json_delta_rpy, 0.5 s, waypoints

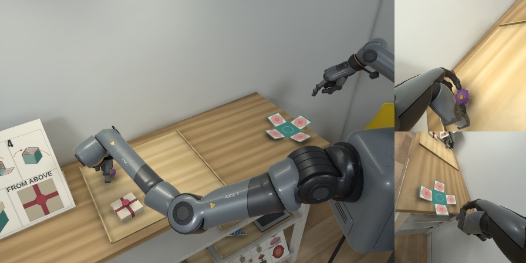R 645 -92 128, 17 -4 -98, 27 96 1, 0, tips 35 77 94, 30 110 120, 6 40 65, -13 38 59. L 420 760 28, 0 0 -100, -98 -18 0, 21, tips 17 -20 108, 26 -71 109, 6 -44 75, -13 -40 67. Camera -397 480 833, 78 -3 -63, -8 -100 -5

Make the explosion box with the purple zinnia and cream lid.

{"right": {"position": {"x": 0.3, "y": 0.0, "z": -0.2}, "thumb": {"thumb_x": 0.6, "thumb_y": 0.3, "thumb_z": 0.4}, "index": {"index_x": 0.1, "index_y": 0.5, "index_z": 0.3}, "middle": {"middle_x": 0.0, "middle_y": 0.3, "middle_z": -0.9}, "ring": {"ring_x": 0.5, "ring_y": -0.2, "ring_z": 0.8}}, "left": {"position": {"x": 0.8, "y": 0.1, "z": -0.4}, "grip": 0.18, "thumb": {"thumb_x": 0.0, "thumb_y": -3.0, "thumb_z": -0.6}, "index": {"index_x": 0.1, "index_y": 2.7, "index_z": -0.7}, "middle": {"middle_x": 0.0, "middle_y": -0.1, "middle_z": -5.2}, "ring": {"ring_x": -0.1, "ring_y": -0.1, "ring_z": -5.2}}}
